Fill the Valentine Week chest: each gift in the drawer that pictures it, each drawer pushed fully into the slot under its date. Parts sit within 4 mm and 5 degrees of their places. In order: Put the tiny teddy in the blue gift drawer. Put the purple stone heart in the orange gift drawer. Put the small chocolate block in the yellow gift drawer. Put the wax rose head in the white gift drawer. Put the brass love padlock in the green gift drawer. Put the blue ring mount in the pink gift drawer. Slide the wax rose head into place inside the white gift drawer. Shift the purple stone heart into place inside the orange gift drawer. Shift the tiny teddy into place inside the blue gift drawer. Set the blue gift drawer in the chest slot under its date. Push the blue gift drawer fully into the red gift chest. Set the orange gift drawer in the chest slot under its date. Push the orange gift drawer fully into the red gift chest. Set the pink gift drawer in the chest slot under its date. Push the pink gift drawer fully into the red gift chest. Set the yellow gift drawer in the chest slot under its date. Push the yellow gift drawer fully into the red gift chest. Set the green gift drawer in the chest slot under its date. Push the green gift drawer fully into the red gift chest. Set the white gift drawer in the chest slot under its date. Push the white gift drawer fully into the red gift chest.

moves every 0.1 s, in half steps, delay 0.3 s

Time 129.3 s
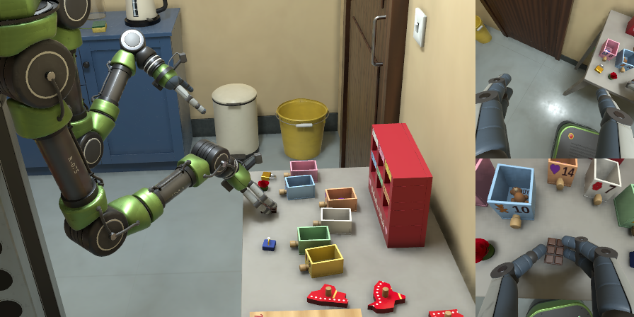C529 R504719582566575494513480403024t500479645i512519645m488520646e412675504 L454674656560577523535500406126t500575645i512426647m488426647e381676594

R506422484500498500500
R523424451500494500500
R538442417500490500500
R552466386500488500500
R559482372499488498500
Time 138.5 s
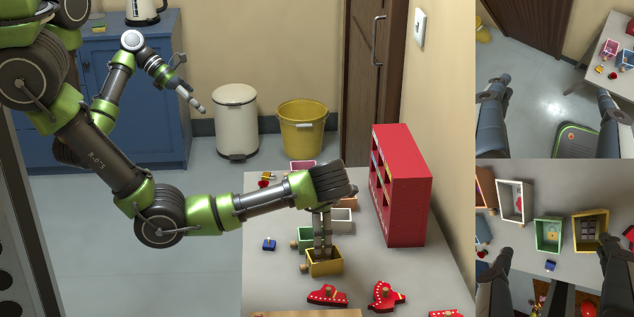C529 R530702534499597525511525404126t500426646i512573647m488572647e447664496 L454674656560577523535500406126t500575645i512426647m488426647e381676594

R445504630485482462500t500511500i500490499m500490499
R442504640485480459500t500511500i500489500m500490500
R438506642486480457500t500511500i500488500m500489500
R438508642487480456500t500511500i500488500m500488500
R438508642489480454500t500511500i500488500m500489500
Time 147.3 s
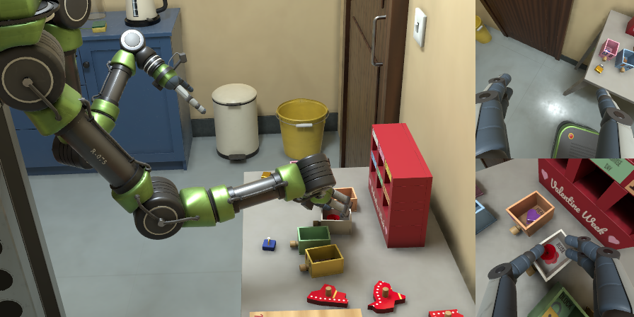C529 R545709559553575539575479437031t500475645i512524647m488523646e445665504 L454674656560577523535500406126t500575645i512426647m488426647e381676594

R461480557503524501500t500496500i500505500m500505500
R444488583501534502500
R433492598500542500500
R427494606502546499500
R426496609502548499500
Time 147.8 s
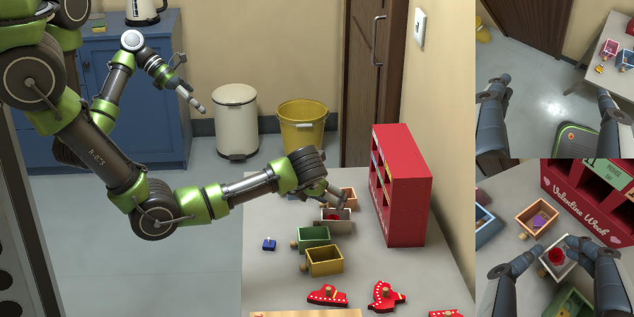C529 R541706566557575534568480430038t500472645i512527647m488527646e440667506 L454674656560577523535500406126t500575645i512426647m488426647e381676594

R426498612503548501500
R426496612503548501500
R426496612503548498500
R426496612503548498500
R426498612503548498500
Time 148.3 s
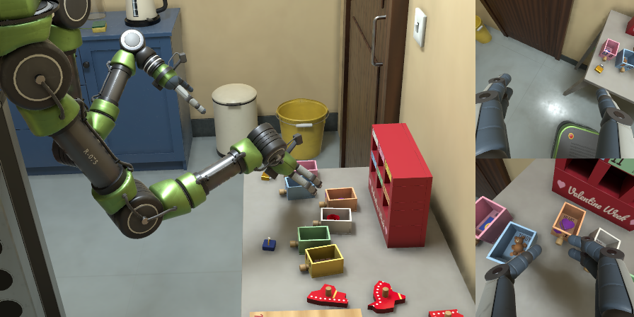C529 R528706587564575514543480412040t500471645i512529647m488528646e430669513 L454674656560577523535500406126t500575645i512426647m488426647e381676594

R426498612504548499500
R427496614504548499500
R427498611503548501500
R434506599502544499500
R444516583502536499500
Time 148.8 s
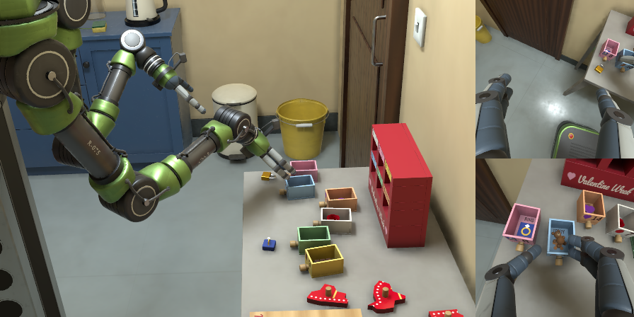C529 R515705608566575494513481403040t500471645i512529647m488528646e427666526 L454674656560577523535500406126t500575645i512426647m488426647e381676594

R462522554502524499500
R478524529
R489518509
hold
hold
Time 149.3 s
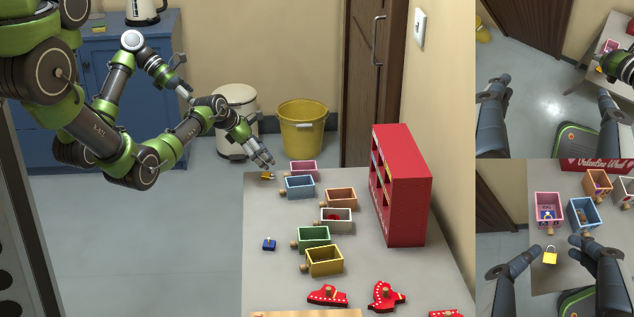C529 R505708623563575479491481402040t500471645i512529647m488528646e427659540 L454674656560577523535500406126t500575645i512426647m488426647e381676594

hold
hold
R499510498
R499524498
R500536500
R500542500
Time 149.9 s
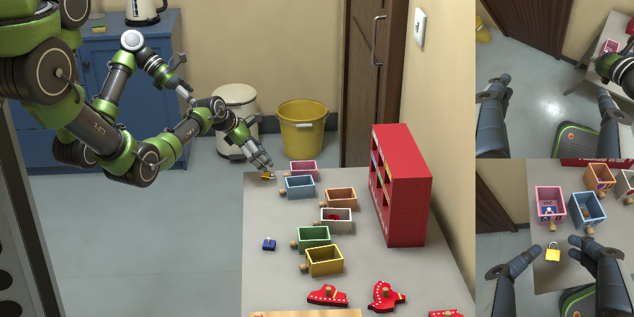C529 R505710623563575479490481402040t500471645i512529647m488528646e427659541 L454674656560577523535500406126t500575645i512426647m488426647e381676594

R500540500
R499532498
hold
R499508498
hold
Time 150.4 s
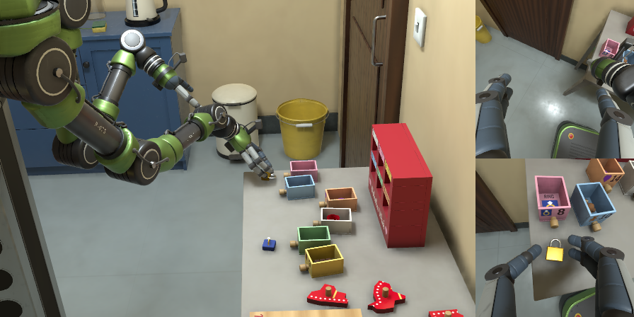C529 R505716623563575479490481402040t500471645i512529647m488528646e428658542 L454674656560577523535500406126t500575645i512426647m488426647e381676594

Rt500503500i500496500m500497500
Rt500504501i500495500m500490501
R498502497i500495500m500494501
Rt500504500i500495500m500495500
Rt500505500i500495500m500501500
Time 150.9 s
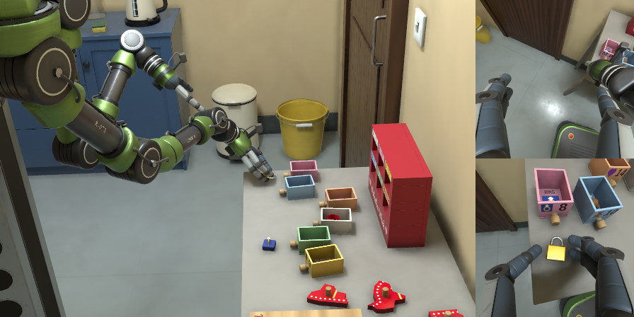C529 R505719623563575480490482402037t500472645i512527647m488527646e428657542 L454674656560577523535500406126t500575645i512426647m488426647e381676594

Rt500502499i500499499m500497499
Rt500505499i500497499m500494499
Rt500508498i500495499m500491498
Rt500509498i500495499m500492498
Ri500496499m500492498
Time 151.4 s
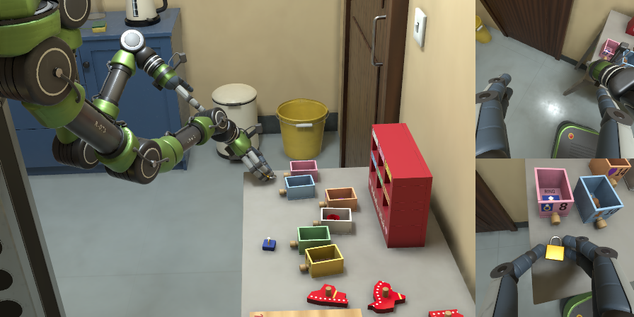C529 R505719623563575480490482402027t500477645i512521646m488522647e428657542 L454674656560577523535500406126t500575645i512426647m488426647e381676594

Ri500497499m500490497
hold
hold
R499486498
R499472498
R501444494t500505498i500501500m500491497
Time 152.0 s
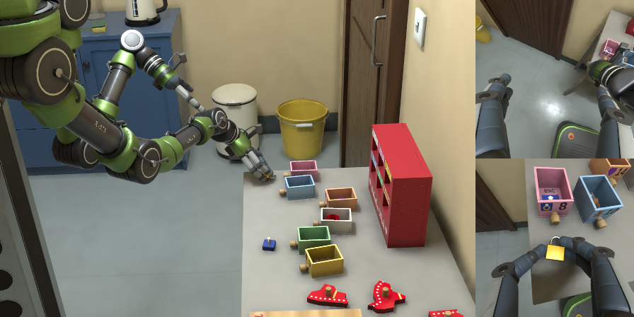C529 R505719623563575479490481402021t500480645i512515645m488521647e428657542 L454674656560577523535500406126t500575645i512426647m488426647e381676594

R503424486500498500500t500503499i500503501m500493498
R511424455500496500500t500502499
R520438417500492500500t500504499
R530462386499490498500t500505499i500499500m500492498
R533478370499488498500t500506499
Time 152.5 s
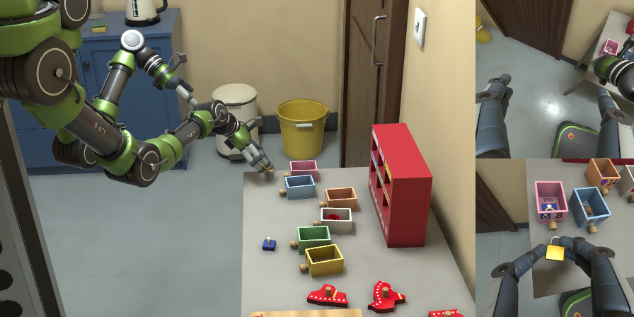C529 R505710622563575480491481402022t500479645i512516645m488520647e427659539 L454674656560577523535500406126t500575645i512426647m488426647e381676594

R536490363499488498500t500507498i500498499m500491497
R535494361500488500500i500498499m500490497
R535498361500488500500
R535498361500488500500t500507498m500489497
R537498360499488498500i500499500
